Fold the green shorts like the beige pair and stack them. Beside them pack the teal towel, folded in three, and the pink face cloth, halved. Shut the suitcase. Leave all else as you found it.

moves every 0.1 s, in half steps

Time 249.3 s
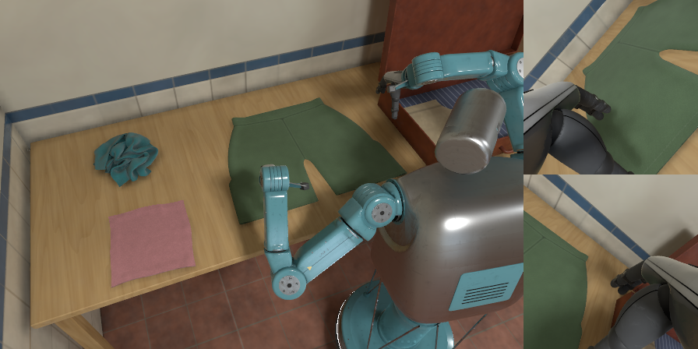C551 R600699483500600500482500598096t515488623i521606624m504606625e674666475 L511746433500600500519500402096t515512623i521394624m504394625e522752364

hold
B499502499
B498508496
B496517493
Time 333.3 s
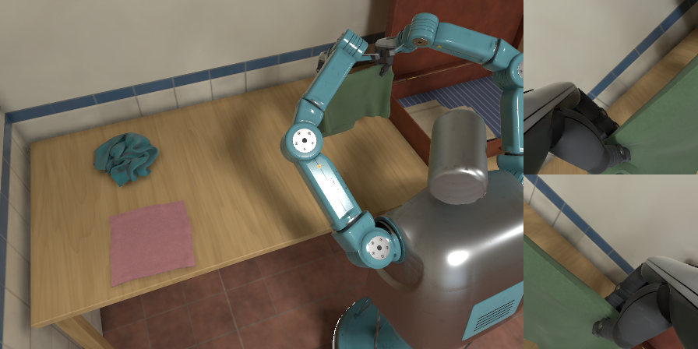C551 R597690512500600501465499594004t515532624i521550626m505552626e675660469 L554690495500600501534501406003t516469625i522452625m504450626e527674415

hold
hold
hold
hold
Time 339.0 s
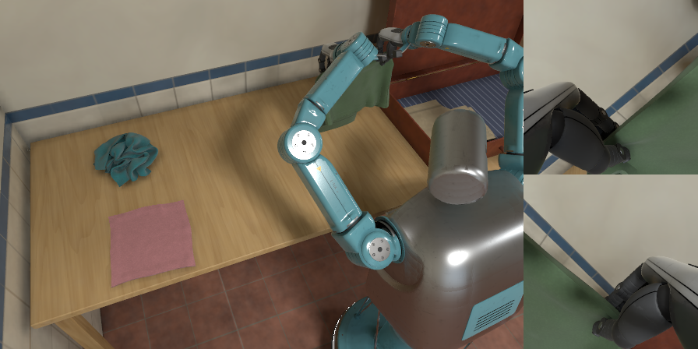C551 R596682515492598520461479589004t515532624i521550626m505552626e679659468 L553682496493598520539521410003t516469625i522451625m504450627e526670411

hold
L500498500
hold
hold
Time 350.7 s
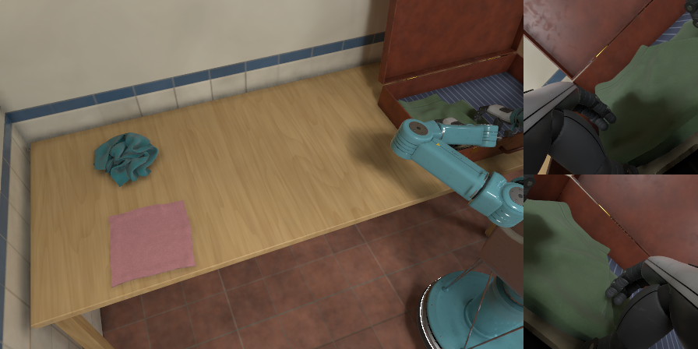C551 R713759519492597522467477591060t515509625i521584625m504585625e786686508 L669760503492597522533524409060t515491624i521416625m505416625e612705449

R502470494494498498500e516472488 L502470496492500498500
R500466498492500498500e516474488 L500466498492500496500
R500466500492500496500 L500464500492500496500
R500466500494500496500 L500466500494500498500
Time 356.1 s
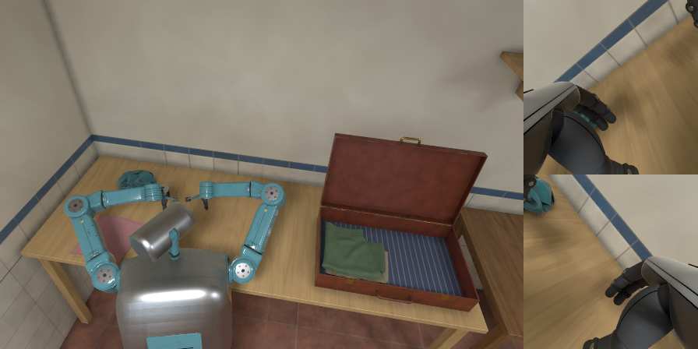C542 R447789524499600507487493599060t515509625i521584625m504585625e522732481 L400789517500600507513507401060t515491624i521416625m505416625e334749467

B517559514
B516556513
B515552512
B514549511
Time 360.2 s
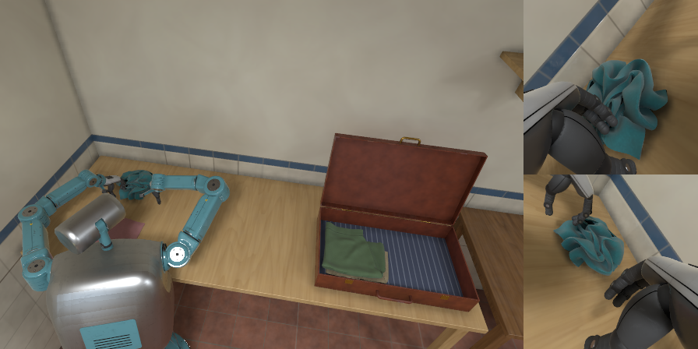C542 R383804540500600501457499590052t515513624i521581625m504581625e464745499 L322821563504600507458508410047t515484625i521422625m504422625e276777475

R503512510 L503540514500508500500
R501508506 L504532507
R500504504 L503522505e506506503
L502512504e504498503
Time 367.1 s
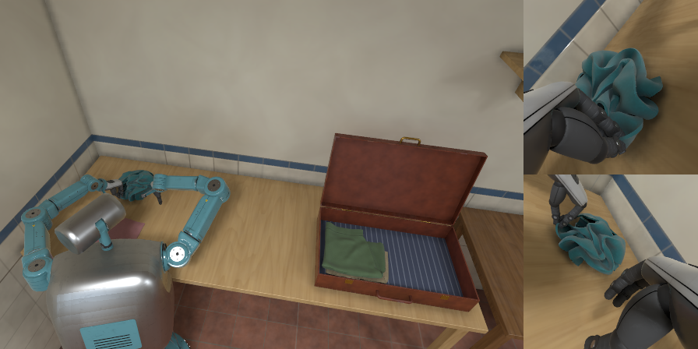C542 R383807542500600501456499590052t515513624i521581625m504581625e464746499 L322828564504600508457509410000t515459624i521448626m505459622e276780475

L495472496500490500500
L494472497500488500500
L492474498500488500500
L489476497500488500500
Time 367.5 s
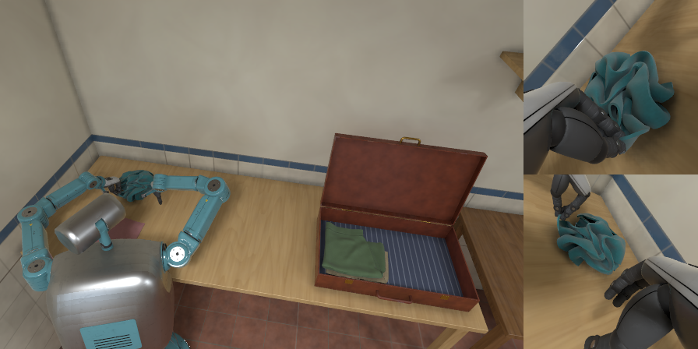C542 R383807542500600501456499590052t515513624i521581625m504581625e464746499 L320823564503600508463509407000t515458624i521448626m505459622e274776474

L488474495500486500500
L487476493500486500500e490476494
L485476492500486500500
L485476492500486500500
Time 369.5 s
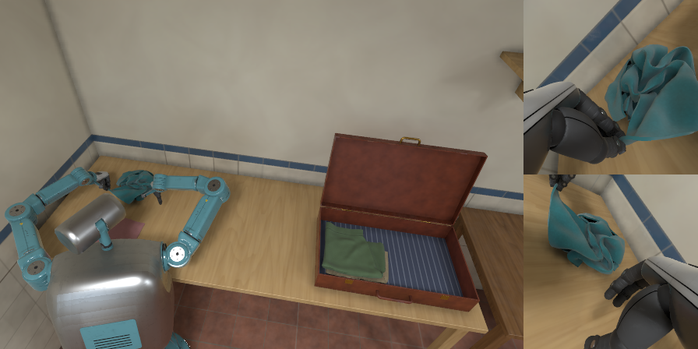C542 R383807542500600501456499590052t515513624i521581625m504581625e464746499 L311811559501600508488509401000t515458624i521448626m505459622e268768470

L482484496500494500500
L481484494500494500500
L480484492500494500500
L480482492500494500500
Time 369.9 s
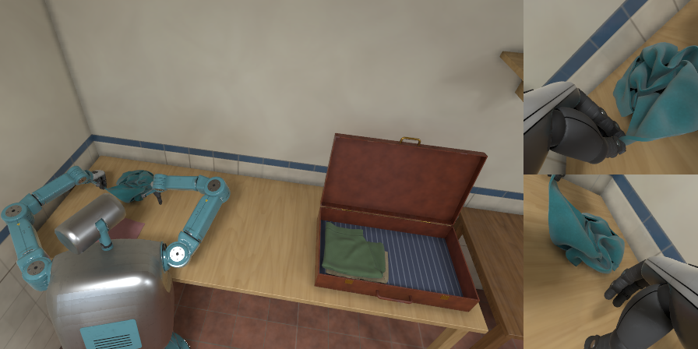C542 R383807542500600501456499590052t515513624i521581625m504581625e464746499 L307807558501600509492509401000t515458624i521448626m505459622e266766468

L478482493500494500500
L480482492500492500500
L481484494500492500500
L481484494500494500500
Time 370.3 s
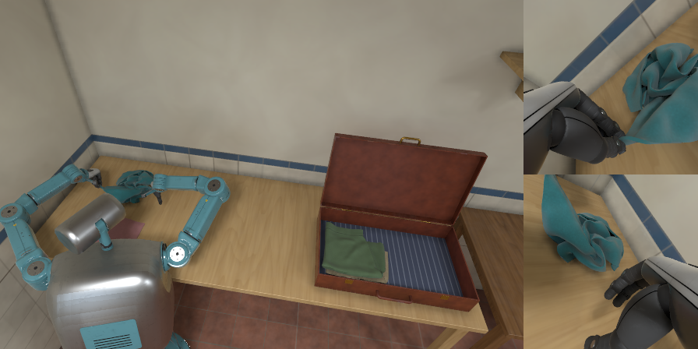C542 R383807542500600501456499590052t515513624i521581625m504581625e464746499 L302803557500600509497509400000t515458624i521448626m505459622e264765466

L481486494500494500500
L484486495
L489490497498496501500
L492494498
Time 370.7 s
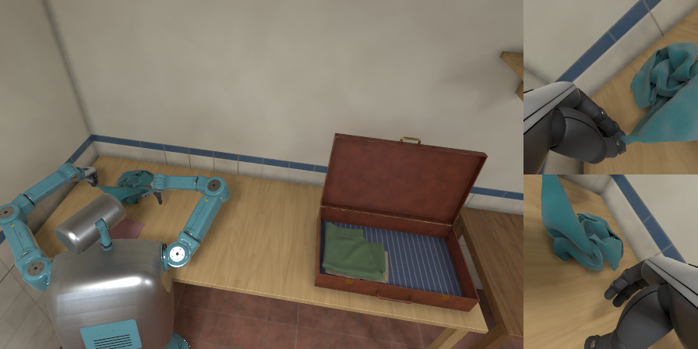C542 R383807542500600501456499590052t515513624i521581625m504581625e464746499 L299801556500600509501509400000t515458624i521448626m505459622e263764464

Le498494496
hold
hold
L500498500
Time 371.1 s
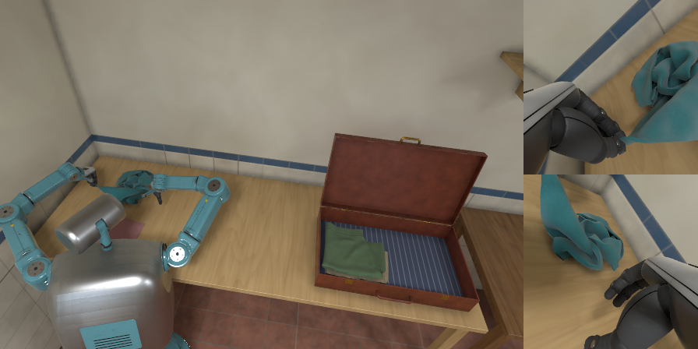C542 R383807542500600501456499590052t515513624i521581625m504581625e464746499 L299801555500600508501508400000t515458624i521448626m505459622e263763464

hold
hold
hold
hold
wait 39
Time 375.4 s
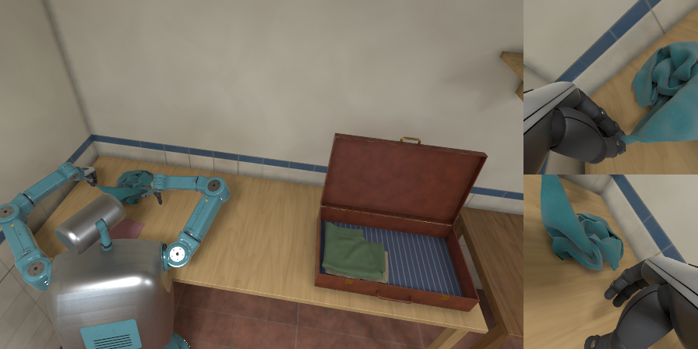C542 R383807542500600501456499590052t515513624i521581625m504581625e464746499 L299800555500600508501508400000t515458624i521448626m505459622e263763464

hold
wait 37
R495502503501496502500t500502500i500498500m500498500e496496500
R487504505501494502500t500505500i500495500m500495500
R477506508503492501500m500495500
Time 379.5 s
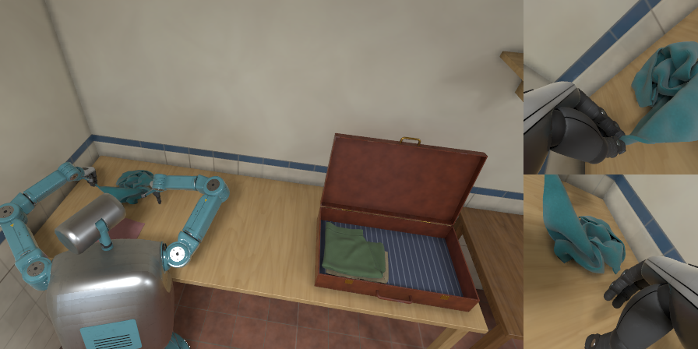C542 R381807543499600502453498588046t515516624i521577625m504577625e463746500 L299800555500600508501508400000t515458624i521448626m505459622e263762464

R470510511503488501500t500505500i500495500m500495500
R465512514501486502500t500504500i500495500m500495500
R460514514501484502500t500504500
R457516516504482503500t500506499i500496499
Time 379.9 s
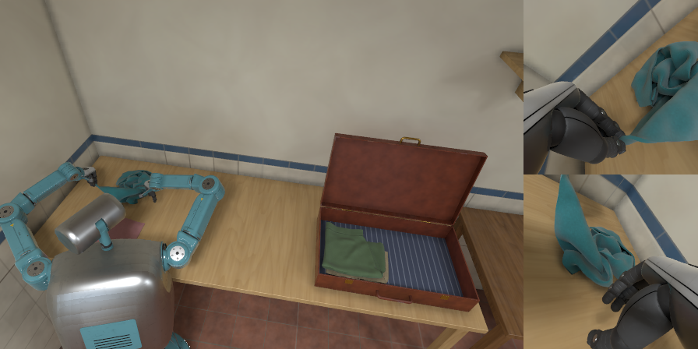C542 R373810546498600503444497582036t515521624i521572625m504572625e458748503 L299800555499600508501508400000t515458624i521448626m505459622e263763464

R458518515504482503500t500501500i500499500
R459518517504482503500t500504500i500497500m500498500
R459520517504482503500t500499500i500501500m500501500
R461522516504482503500t500499500i500501500m500501500
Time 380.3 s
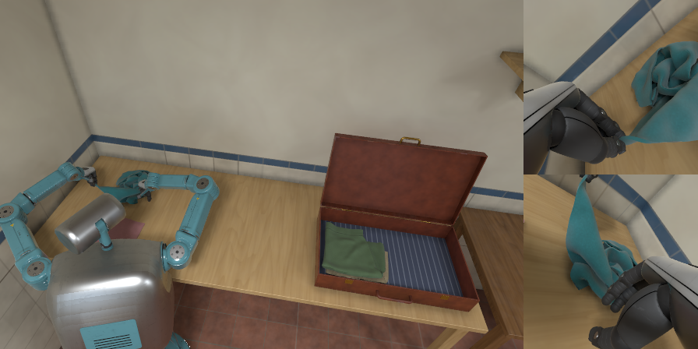C542 R364814549496600505433494574033t515524624i521570625m504571625e451751506 L299800555499600508501508400000t515458624i521448626m505459622e263763464

R461520516504482503500
R461520516502484504500
R459522517502486504500
R460524519501486502500
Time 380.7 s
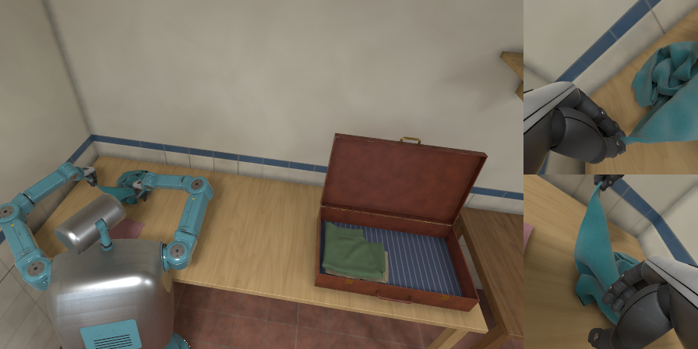C542 R356819553493600506425491565034t515522624i521571625m504572625e445756509 L299800555499600508501508400000t515458624i521448626m505459622e263763464

R460524519501486502500
R462526518501486502500
R465530516503488501500
R470532516503488501500
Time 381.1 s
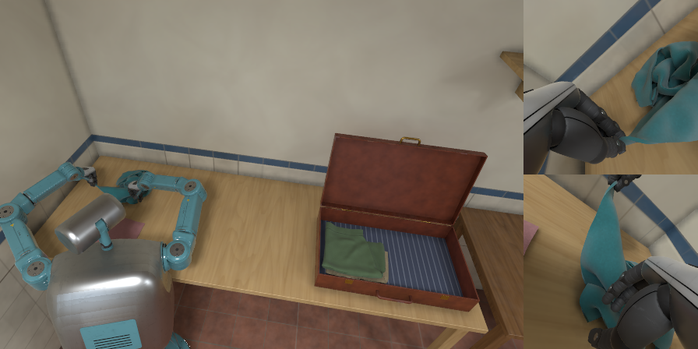C542 R348825557493600506419491558034t515522624i521571625m504572625e436762511 L299800555499600508501508400000t515458624i521448626m505459622e263763464

R473534514501490502500
R481534510
R488532507
R495526503
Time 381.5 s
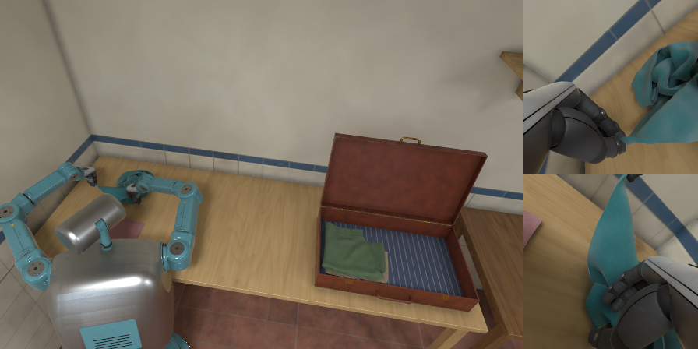C542 R344832559492600505417490555034t515522624i521571625m504572625e431769512 L299800555499600508501508400000t515458624i521448626m505459622e263763464

R499518503e493504499
R501510502
hold
hold
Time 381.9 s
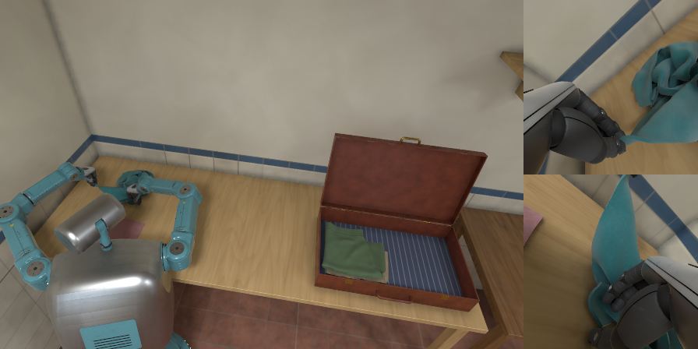C542 R344833559491599506417490555034t515522624i521571625m504572625e431769512 L299800555500600508501508400000t515458624i521448626m505459622e263762464

R500504500
Rm500501501
hold
hold
hold
hold
Rm499502501
hold
hold
hold
Rm500502502
hold
hold
hold
Rm500503501
hold
hold
hold
hold
hold
hold
Rm500503500
hold
hold
Rm500503501
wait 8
Rm500502502
hold
hold
Rm500502501
hold
hold
hold
hold
Rt500502500i500498500m500497500
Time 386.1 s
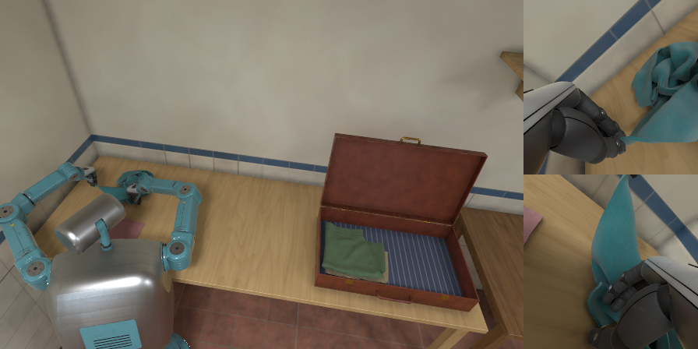C542 R344833559491599506417489555034t515522624i521571625m504572626e431769512 L299800555500600508501508400000t515458624i521448626m505459622e263762464

Rt500504500i500496500m500494499
R502506499
Rt500504500i500496500m500495500
Rt500503500i500496500m500496500
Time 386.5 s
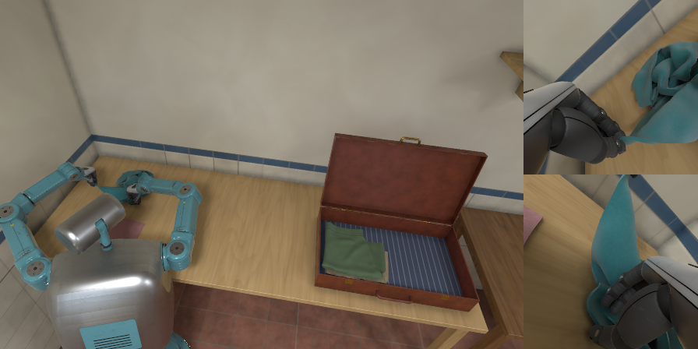C542 R344833559491599506417489555025t515527624i521567625m504567625e431769512 L299800555500600508501508400000t515458624i521448626m505459622e263762464

Rt500503500i500496500m500496500
Rt500503500i500496500m500495500
Rt500504500i500496500
Ri500496500m500496500
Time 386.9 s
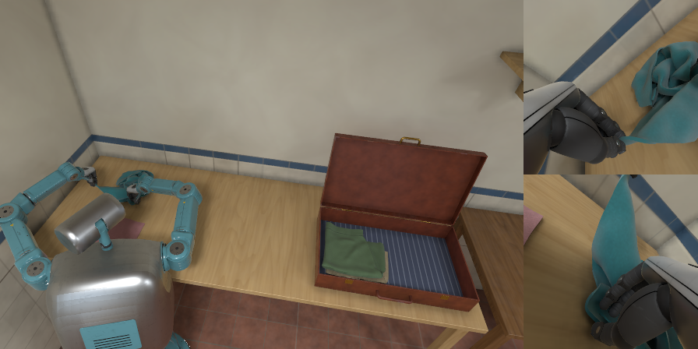C542 R344833559491599506417489555017t516531624i521562625m504563625e431769512 L299800555500600508501508400000t515458624i521448626m505459622e263762464

Rt500504500i500496500m500496500
Rt500504500i500495500m500496500
Ri500495500m500496500
Rt499504500i500495500m500496500
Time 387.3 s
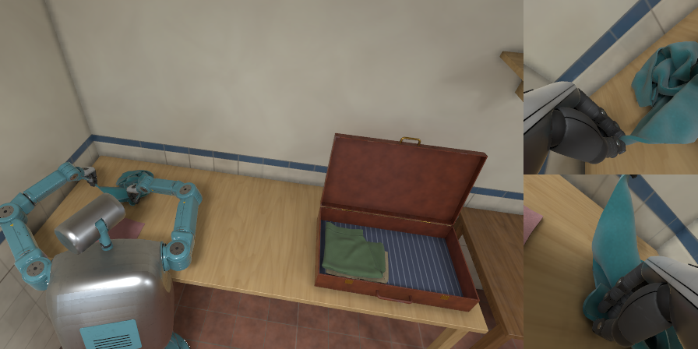C542 R344833559491599506417489555009t516534624i521557626m504559625e431769512 L299800555500600508501508400000t515458624i521448626m505459622e263762464

Rt499504500i500495500m500496501
Rt499504500i500494500m500496501
Rt500505500i500494499m500498500
Rt500506500i500493498m500501500
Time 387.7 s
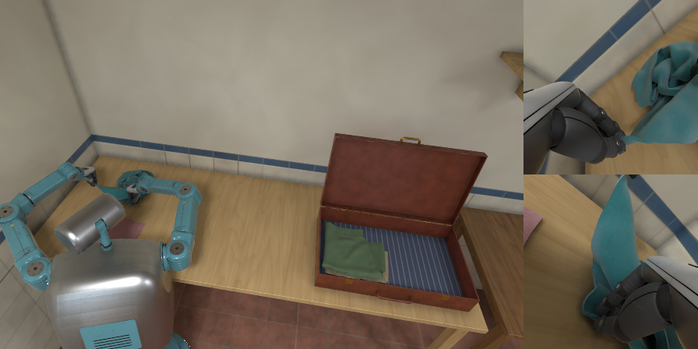C542 R344833559491599506417489555003t515537625i522551626m504557625e431769512 L299800555500600508501508400000t515458624i521448626m505459622e263762464

Rt500507499
Rt500508499
Rt501515495i498491497m500495499
R502506499t503527488i497483492m500491496
Rt504536481i497477488m501487494
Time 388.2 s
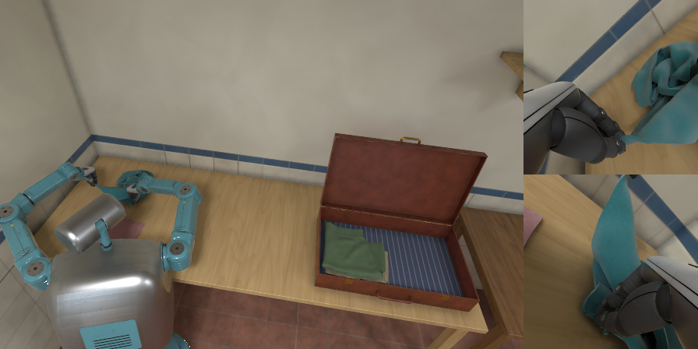C542 R344833559491599506417489555000t515541625i521549625m504557625e431769512 L299800555500600508501508400000t515458624i521448626m505459622e263762464

Rt505531483
Rt507525486
R504506498
hold
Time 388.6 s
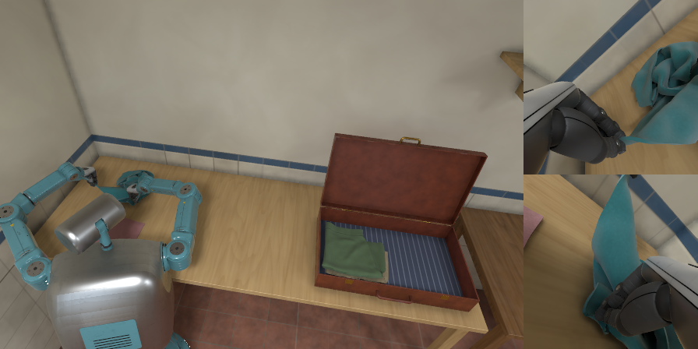C542 R344833559491599506417490555000t512550621i521545624m505553623e431769512 L299800555500600508501508400000t515458624i521448626m505459622e263762464

Rm500492496
hold
R504506498
hold
R504506500
hold
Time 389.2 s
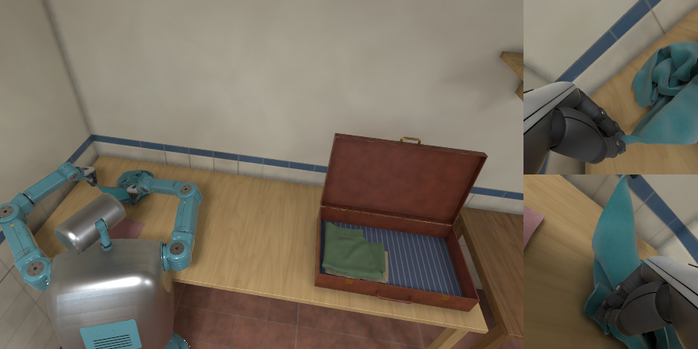C542 R344833559491599506417490555000t512550621i521545624m504553624e431769512 L299800555500600508501508400000t515458624i521448626m505459622e263762464

R504506498
R504506498
hold
R504506498
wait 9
R504504500
R504500500
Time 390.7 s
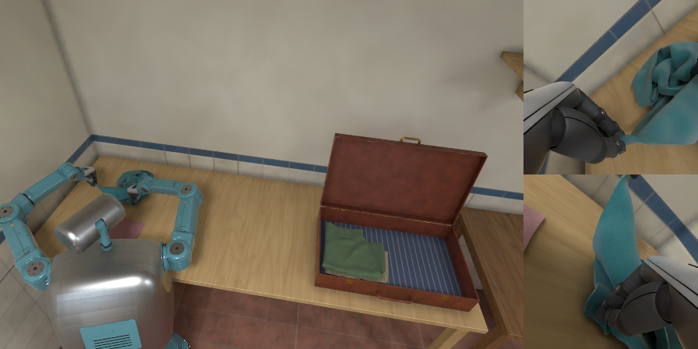C542 R345833558491599506417490555000t512550621i521545624m504554624e432768512 L299800555500600508501508400000t515458624i521448626m505459622e263762464

R505496497
R505492497500502500500
R505488497500504500500
R505484497500506500500
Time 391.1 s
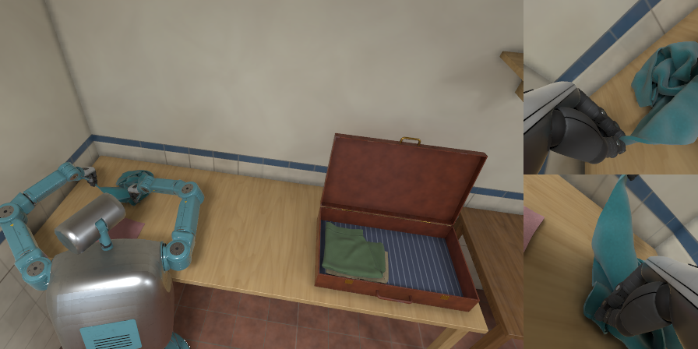C542 R346831558492599506418490556000t512550621i521545624m504554624e433767512 L299800555500600508501508400000t515458624i521448626m505459622e263762464

R504482495
R504482495500504500500
R505482497500504500500
R505482497500504500500
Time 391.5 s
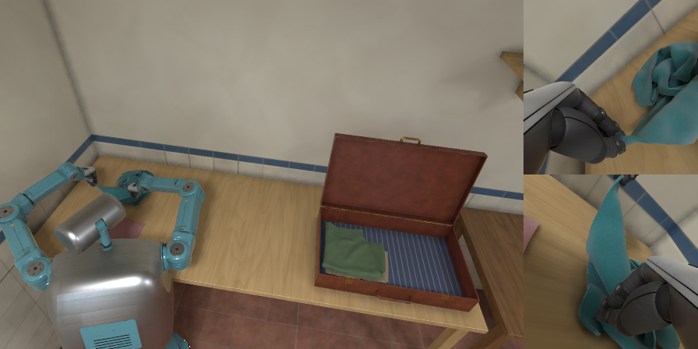C542 R347827557492599506420490559000t512550621i521545624m504554624e435764511 L299800555500600508501508400000t515458624i521448626m505459622e263762464

R505486497500504500500
R504488498
R504490498499502498500i498484491
R501492497
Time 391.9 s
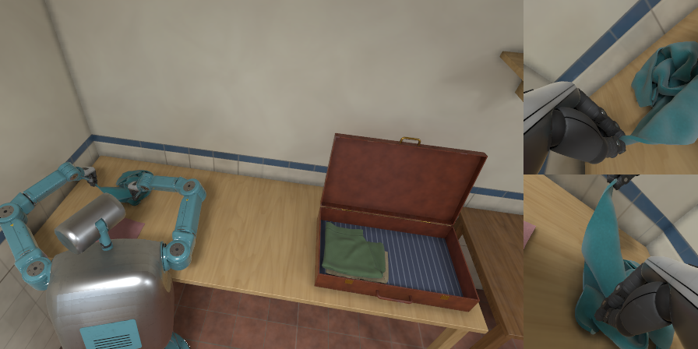C542 R348825557492599506421490560000t512550621i521545624m504554624e436762511 L299800555500600508501508400000t515458624i521448626m505459622e263762464

Rt506520489i499486493m501493497
Rt504513493i499491496m500496499
Rt503506497i501496499m500499500
Rt502498500i501501501m499501501
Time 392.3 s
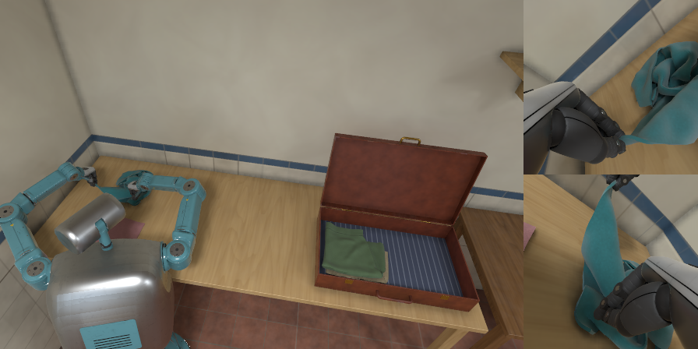C542 R348824556493600506421490561000t513550621i523545624m504554625e436761511 L299800555500600508501508400000t515458624i521448626m505459622e263762464

Rt500495501i500504501m500502501
hold
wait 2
Rt501499500
Rm500499500
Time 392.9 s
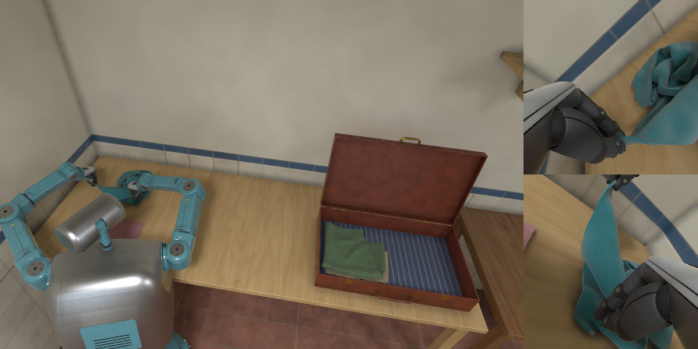C542 R348824556493600506421490561000t511546622i522546624m503556626e436761511 L299800555500600508501508400000t515458624i521448626m505459622e263762464

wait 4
Rt501499500i502504501m500499499
hold
hold
Ri502505502
Rm501499500
hold
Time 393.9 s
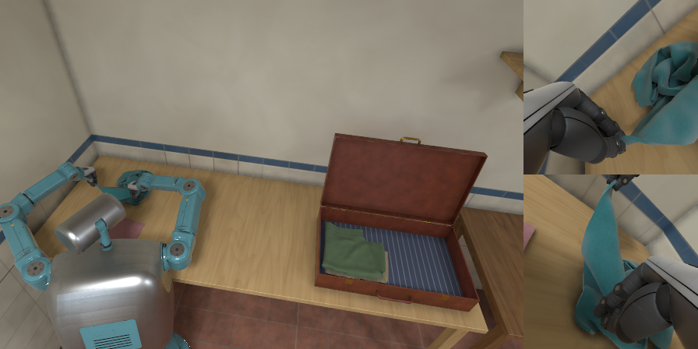C542 R348824556493600506421490561000t511545621i524548625m504555625e436761511 L299800555500600508501508400000t515458624i521448626m505459622e263762464

hold
Rt501510497i498494498m500496498
Rt503521490i496485493m500492496
Rt503525487i497483491m500490495
Rt503515492i499488494m500493496
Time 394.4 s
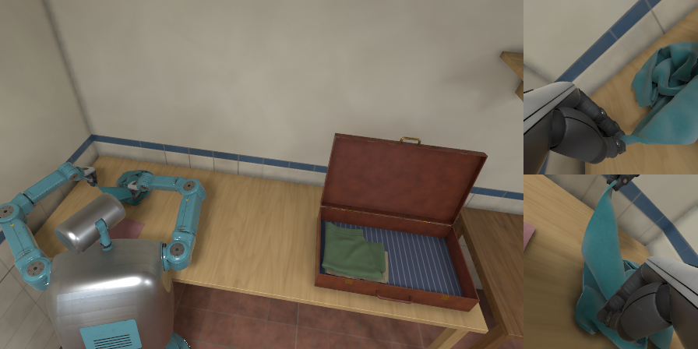C542 R348824556493600506421490561000t508549620i518545623m503555625e436761511 L299800555500600508501508400000t515458624i521448626m505459622e263762464

Rt504507497i505496499m501496498
Rt503499500i506502501m501499499
Rt501495501i504505502m501500500
Rt500495501
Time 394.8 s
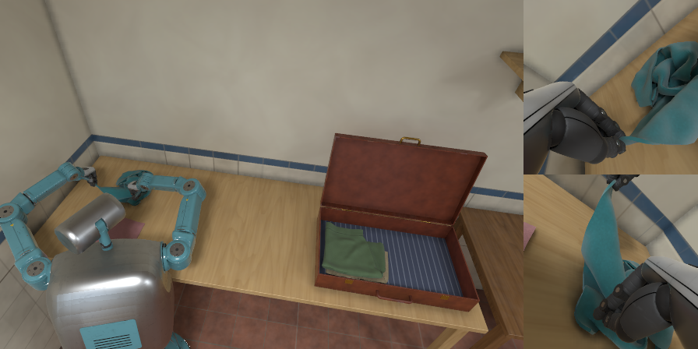C542 R348824556493600506421490561000t511547620i523545624m503556625e436761511 L299800555500600508501508400000t515458624i521448626m505459622e263762464

hold
Rm500499500
Ri500502501
Rt501503499i500499499m500498499
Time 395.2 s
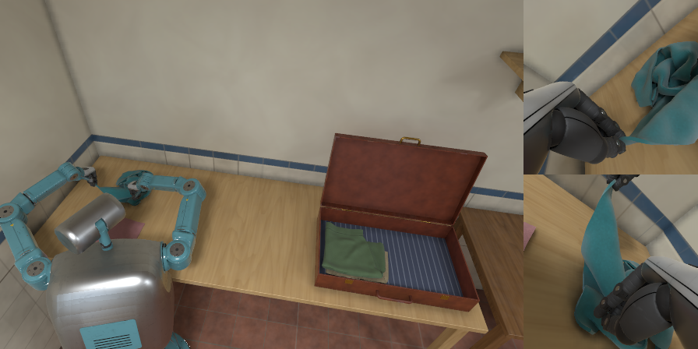C542 R348824556493600506421490561000t511544621i523548625m503555626e436761511 L299800555500600508501508400000t515458624i521448626m505459622e263762464

Rt502515494i499491496m501494497
Rt504525487i498484492m501490495
Rt503519491i497489495m501492496
Rt501509496i500498499m500494497
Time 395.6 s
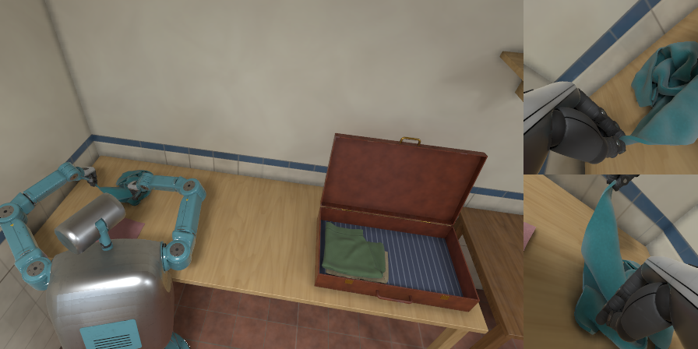C542 R348824556493600506421490561000t508551618i518541622m503556626e436761511 L299800555500600508501508400000t515458624i521448626m505459622e263762464

Rt503502500i505502502m500496499
Rt502494502i505507503m500498500
Ri502507503m501499500
Rt500495501
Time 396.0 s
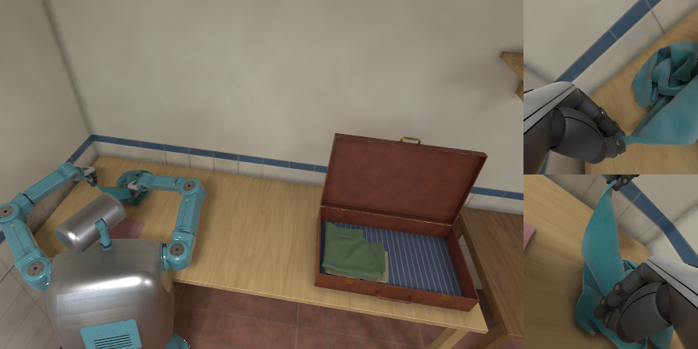C542 R348824556493600506421490561000t511547620i523548625m503556626e436761511 L299800555500600508501508400000t515458624i521448626m505459622e263762464

Rt500497501
Rm500499499
Rt501509497i499493497m500495498
Rt502520491i497485493m500491496
R500500500500502500500t503525487i497483491m501490495
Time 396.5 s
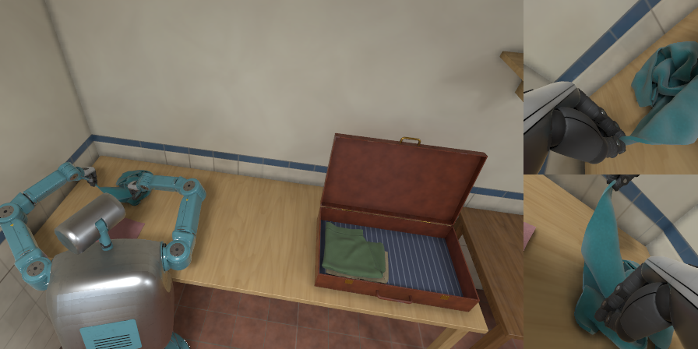C542 R348824556493600506421490561000t509549619i518544623m503555626e436761511 L299800555500600508501508400000t515458624i521448626m505459622e263762464

R500500500497504499500t502515492i500490495m501492496
R497500499496506497500t503507497i504497500m501495498
R497500499495508496500t502499500i505503502m501497499
R496502500493512495500t501495502i505506503m500499500
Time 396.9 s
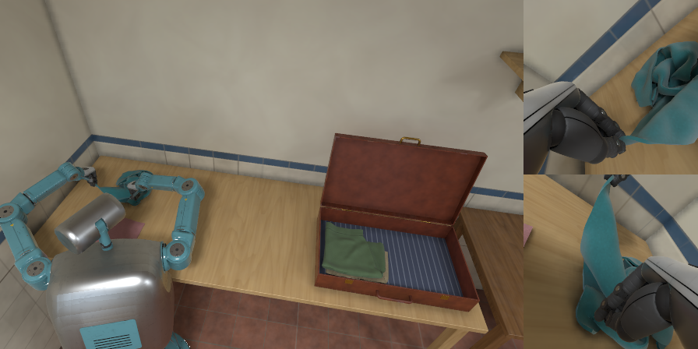C542 R348824556495600503424494565000t510549619i522545624m503556626e434761511 L299800555500600508501508400000t515458624i521448626m505459622e263762464

R496502500492514493500t500495501
R496502500491516491500
R496504500491516491500i500501500
R493506499491516491500t500501500i499498499m501499499
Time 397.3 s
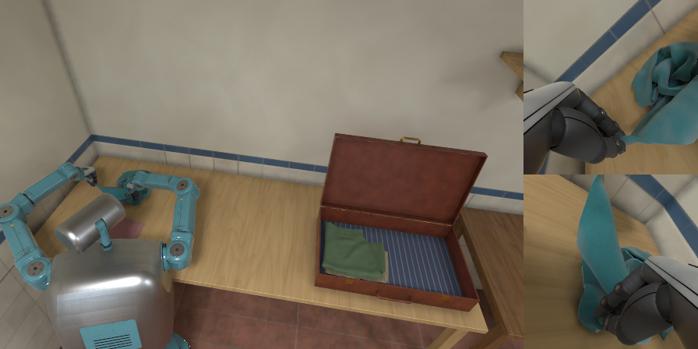C542 R347825556501600497432503573000t510545620i523548625m503555626e429760511 L299800555499600508501508400000t515458624i521448626m505459622e263762464

R494506501489516492500t501514495i498490496m501494497
R496506500489516492500t502524488i497484492m501490495
R496508500491516491500t502520490i497487494m501491496
R494508501491516491500t501510495i500497498m501493497
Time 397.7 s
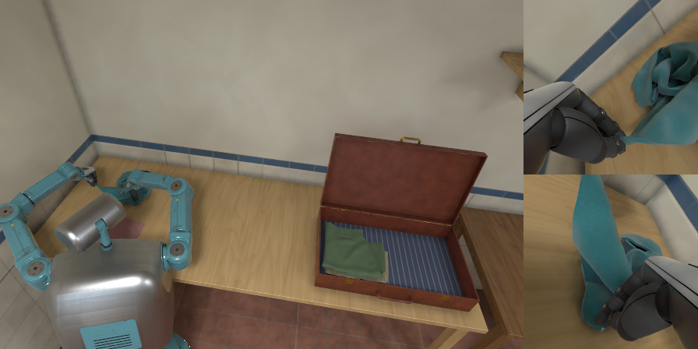C542 R346826556506599488442513580000t508551619i519540622m503556626e422760510 L299800555499600508501508400000t515458624i521448626m505459622e263762464

R494508501491516491500t501502499i502503501m501495498
R495510503491516491500t500495502i502507503m500498499
R496512502491516491500t500494502i501508503m500499499
R496512502492516493500
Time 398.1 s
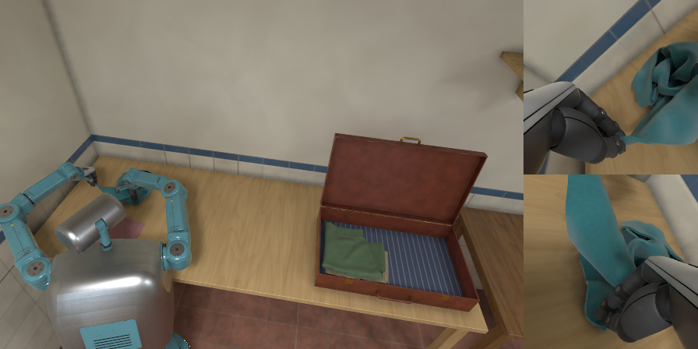C542 R345829556510597480453522585000t509547620i522546624m503556626e415762509 L299800555499600508501508400000t515458624i521448626m505459622e263762464

R496514500495510496500
R496516500496504497500
R496518502499502498500i500503501
R498516501t501501500i499500500m501498499
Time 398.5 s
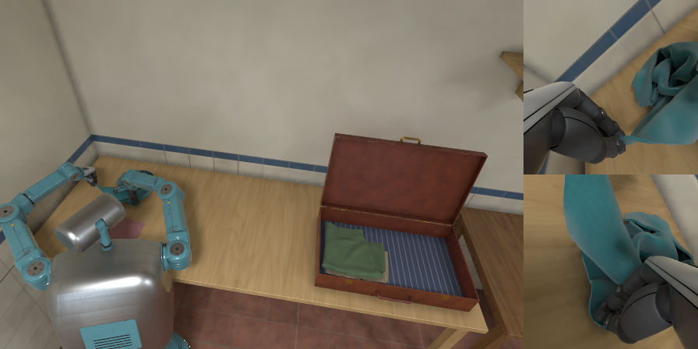C542 R344832556511597478457525587000t509546620i521545624m503556626e411765509 L299800555500600508501508400000t515458624i521448626m505459622e263762464

R500512500t504513495i499492496m501494497
R500510500t506524489i498484492m501490495
Rt506525488i497485492m501489495
Rt506523489i498489494
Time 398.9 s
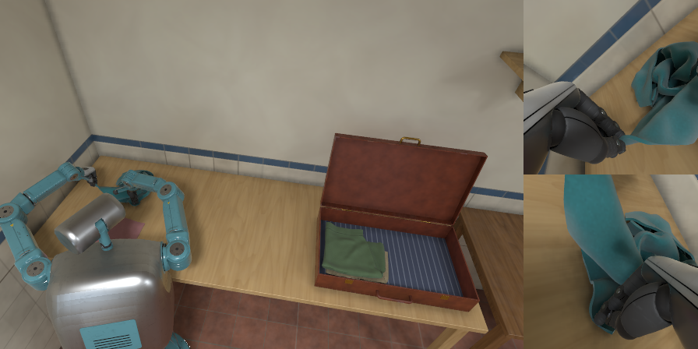C542 R344833556511597478457524587000t510550620i520539621m503555625e411765508 L299800555500600508501508400000t515458624i521448626m505459622e263762464

Ri499489493
Rt507522488i499488493
Rt508522488
hold
Rm502489494
hold
Rt508522488
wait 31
R500508496
R502508492
